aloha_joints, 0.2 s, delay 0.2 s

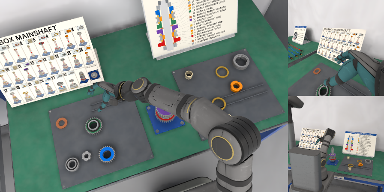R joints 21 36 43 97 53 20 -35, 553 258 183, -14 71 -70, 98 22 3, 63, tips 13 2 105, 18 78 106, 3 78 105. Torso joints 508. Base. Camera 151 165 983, 41 -9 -91, -31 -95 -5
[0.365, 0.632, 0.752, 1.691, 0.919, 0.348, -0.611, 0.79, 0.013, 0.002, 0.105, 0.018, 0.078, 0.106, 0.003, 0.078, 0.105, 0.508, 0.000, 0.000, 0.000]

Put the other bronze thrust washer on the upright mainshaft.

[-0.042, 0.872, 0.530, 1.430, 0.831, 0.183, -0.476, 0.79, 0.013, 0.001, 0.105, 0.017, 0.078, 0.106, 0.003, 0.078, 0.105, 0.508, 0.000, 0.000, 0.000]
